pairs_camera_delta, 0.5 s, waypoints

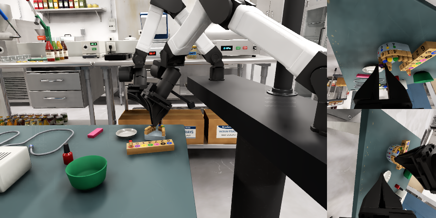R -55 -2 882, 2 86 -51, 7 -51 -86, 0. L -30 50 789, -53 85 0, 40 25 -88, 14. Camera 325, -2 -96 -29

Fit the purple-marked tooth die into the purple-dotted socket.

R: position x=+0 y=+0 z=+0 | L: position x=-2 y=-13 z=-3 rotation rx=+0.8 ry=+2.0 rz=+0.7 grip=-13
